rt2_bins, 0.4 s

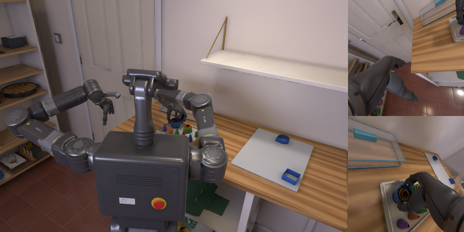R 599 -66 52, -1 -1 -100, 26 -97 0, 53, tips 15 11 124, 23 80 126, 6 80 125, -10 43 57, -22 41 51. L 447 272 136, 0 0 -100, -100 0 0, 96, tips 15 12 123, 21 -106 124, 4 -106 125, -13 -107 122, -28 -104 102. Base. Camera -617 -131 758, 87 5 -49, 8 -100 2

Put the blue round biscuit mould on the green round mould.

0 127 128 118 128 128 128 152 128 127 128 128 128 128 128 128 128 128 128 128 128 128 128 128 128 128 128 128 128 0 128 128 128 128 128 128 128 128 128 128 128 128 128 128 128 128 128 128
